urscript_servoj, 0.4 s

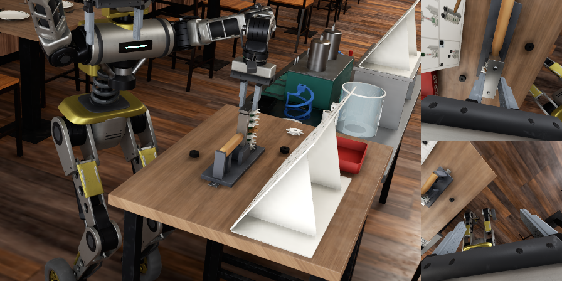R joints 152 25 -137 58 -39 110 -161, 445 -260 365, 0 0 -100, 0 -100 0, 110. L joints 113 23 -99 70 -70 97 -13, 519 122 163, 0 0 -100, -87 -50 0, 27. Torso joints 318. Base. Camera 1618 -905 741, -70 58 -42, 60 80 10
servoj([2.6588, 0.4349, -2.3875, 1.0208, -0.6804, 1.9270, -2.8045]) # right
rq_move(0) # right
servoj([1.9722, 0.3937, -1.7292, 1.2221, -1.2217, 1.6956, -0.2268]) # left
rq_move(193) # left
set_torso([0.318])
set_base([0.000, 0.000, 0.0000])

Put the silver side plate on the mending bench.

servoj([2.6598, 0.4342, -2.3872, 1.0218, -0.6799, 1.9270, -2.8031]) # right
servoj([2.0481, 0.4113, -1.7082, 1.1836, -1.1834, 1.7850, -0.1473]) # left
rq_move(223) # left
set_base([0.000, 0.000, 0.0001])
